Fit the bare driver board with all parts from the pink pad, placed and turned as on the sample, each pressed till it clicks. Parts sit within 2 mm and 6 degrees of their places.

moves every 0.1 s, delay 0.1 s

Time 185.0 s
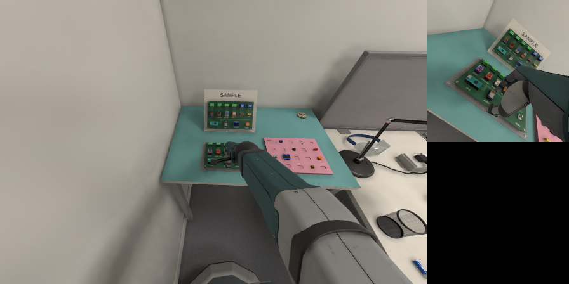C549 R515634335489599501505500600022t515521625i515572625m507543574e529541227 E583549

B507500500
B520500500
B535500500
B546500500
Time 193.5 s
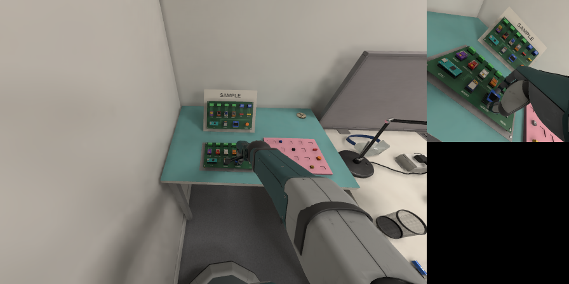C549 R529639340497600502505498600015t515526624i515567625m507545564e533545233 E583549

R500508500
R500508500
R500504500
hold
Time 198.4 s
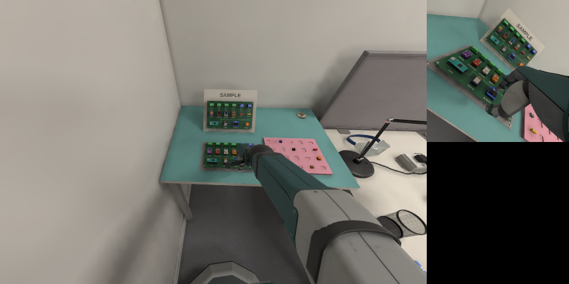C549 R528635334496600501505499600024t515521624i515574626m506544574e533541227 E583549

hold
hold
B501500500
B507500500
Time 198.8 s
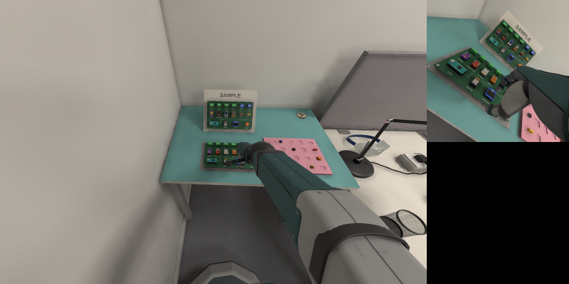C549 R528634334496600500505500600023t515521624i515573625m506544574e533541226 E583549

B518500500
B531500500
R502500500 B543500500
B553500500
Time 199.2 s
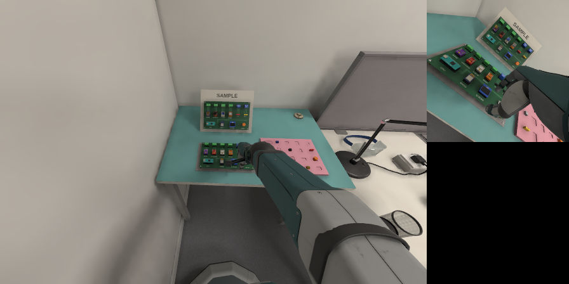C549 R529634334496600500505500600023t515521624i515573625m506544574e533541226 E583549

B559500500
B564500500
B565500500
B564500500
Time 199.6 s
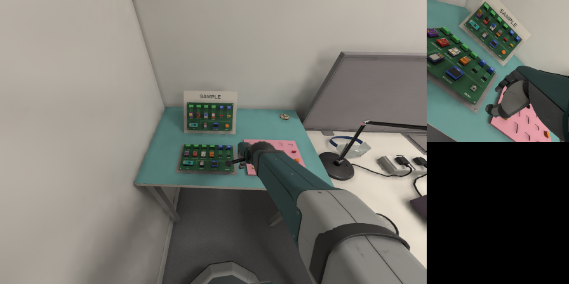C549 R529634334496600500505500600023t515521624i515573625m506544574e533541226 E583549

B561500499
B553500499
B544500500
B533500500
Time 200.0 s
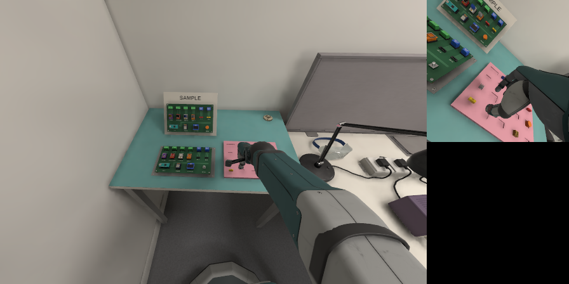C549 R528634334496600500505500600023t515521624i515573625m506544574e532541226 E583549

B520500500
hold
hold
hold
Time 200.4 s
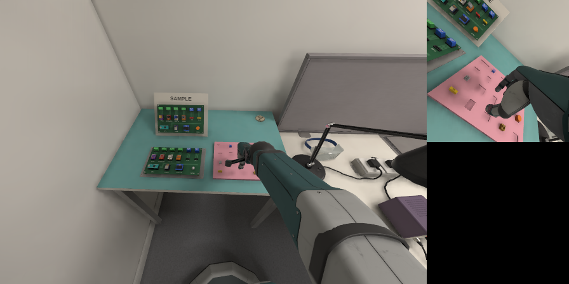C549 R528634334496600500505500600023t515521624i515573625m506544574e532541226 E583549

hold
hold
hold
R521500493501500497500t500504500i500496500
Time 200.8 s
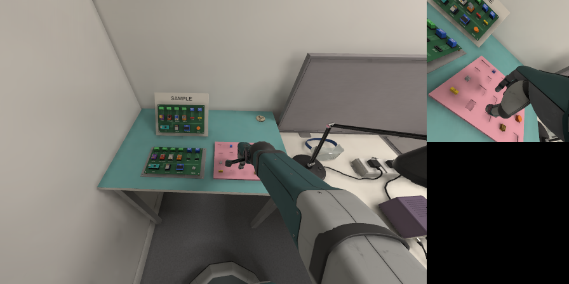C549 R528634334496600500505500600023t515521624i515573625m506544574e533541226 E583549

R541501487501501495500
R546507485502500494500t500504500i500496500
R538514488501499493500t500503500i500496500
R524516493t500503500i500496500
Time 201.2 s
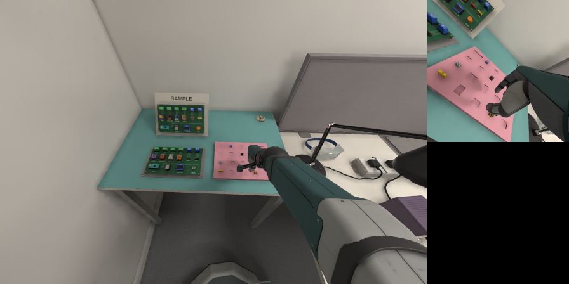C549 R541635330502600502506498600018t515524624i516570625m506544574e536539224 E583549

R510513497t500499500i499500500
R503508499t500504499i500496499
Rt500502500i500498500
R501501500t500503499i500496499
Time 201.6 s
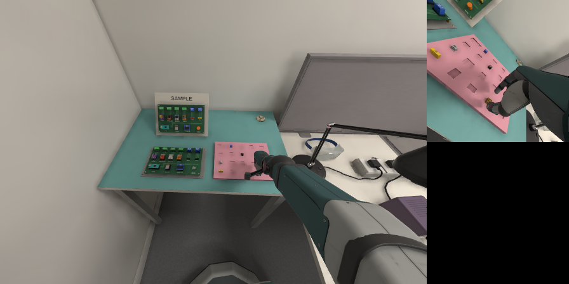C549 R547641328506600502505498600014t516526624i515567625m506544574e537540225 E583549

Rt500507499i501492498m500500497
Rt499500500i500499500m500500501
Rt500503500i500497500m500500499
Rt500498501i499502501m500500502
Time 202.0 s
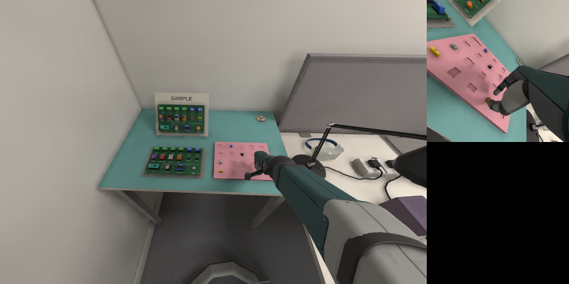C549 R547641328506600502505498600007t515531623i516562624m506544573e537540225 E583549

Rt500497501i499503501
R500501499t500497501
R500506499
R499510498501500500500
R499510498
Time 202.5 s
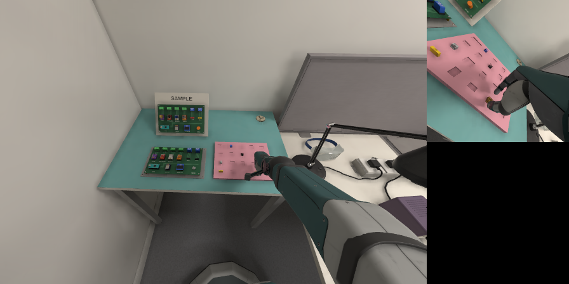C549 R547642328506600502505498600011t515529624i515565626m506544574e538540225 E583549

R500506498
hold
hold
Rt499505500i500495500
Rt500505500
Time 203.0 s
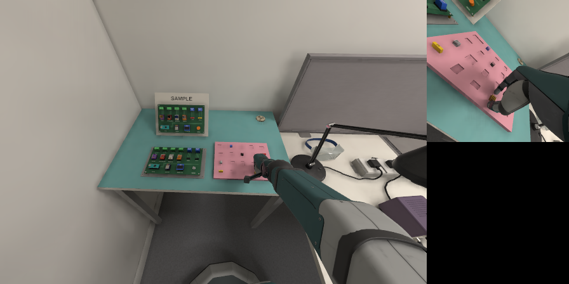C549 R547644327506600503505497600011t515529624i515565626m506544574e538541226 E583549

Rt500506500i501494500
Rt500506500i501494500
Ri501494500
hold
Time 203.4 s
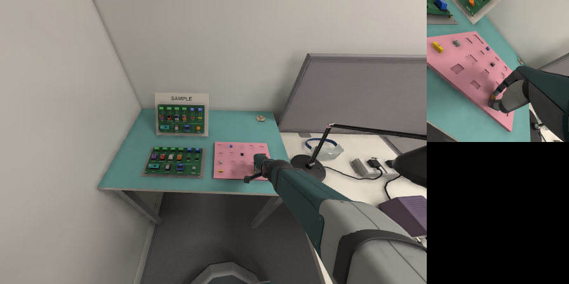C549 R547644327506600503505497600003t515533625i516559626m506544574e538541226 E583549

Rt500505498i500495498m500500499
Rt501508497i501493497m500500497
R500502500
R500499500t501509498i501492498m500500497
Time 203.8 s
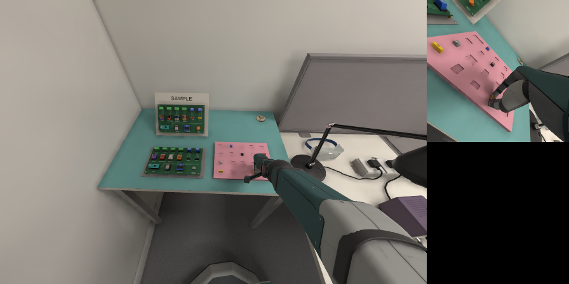C549 R547644327506600503505497600002t515534625i516557626m506544573e538541226 E583549

R500495500m500500497
R500487500m500500497
R498480501
R490477506500500502500m500500497
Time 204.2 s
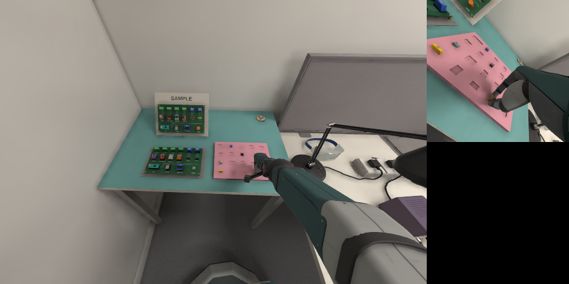C549 R547642327506600503505497600001t515534625i516557626m506544569e537540224 E583549

R479479512501500503500
R469487518501500504500
R463496521501499505500m500501498
R460500523501499505500
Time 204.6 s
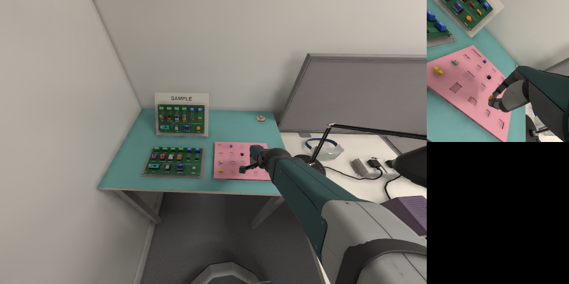C549 R539634332502600504505496600001t515534625i516557626m506544566e535540224 E583549

R459501523501498505500
R459500523502498505500
R459500523502499505500
R459500522501499505500
